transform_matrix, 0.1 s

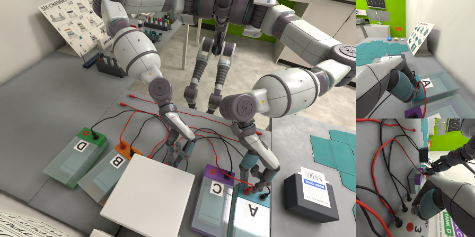R 939 32 77, 81 0 -58, 0 100 0, 0, tips 21 48 152, 26 65 155, 9 55 84. L 941 284 99, 57 -1 -82, -1 -100 0, 0, tips 20 -44 153, 24 -71 155, 9 -55 84. Base. Camera 1173 101 632, -60 -17 -78, -33 94 4
right matrix: -0.580 -0.002 0.815 0.939 0.000 1.000 0.002 0.032 -0.815 0.001 -0.580 0.077; gripper: 0.000; thumb: 0.021 0.048 0.152; index: 0.026 0.065 0.155; middle: 0.009 0.055 0.084
left matrix: 0.819 -0.007 0.573 0.941 -0.003 -1.000 -0.008 0.284 0.573 0.004 -0.819 0.099; gripper: 0.000; thumb: 0.020 -0.044 0.153; index: 0.024 -0.071 0.155; middle: 0.009 -0.055 0.084
base: 0.000 0.000 0.000

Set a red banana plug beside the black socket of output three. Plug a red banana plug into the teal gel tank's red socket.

right thumb: 0.022 0.049 0.152; index: 0.025 0.063 0.154; middle: 0.009 0.055 0.085
left matrix: 0.819 -0.007 0.574 0.942 -0.003 -1.000 -0.008 0.285 0.574 0.005 -0.819 0.100; gripper: 0.005; thumb: 0.021 -0.040 0.153; index: 0.023 -0.077 0.155; middle: 0.009 -0.055 0.091
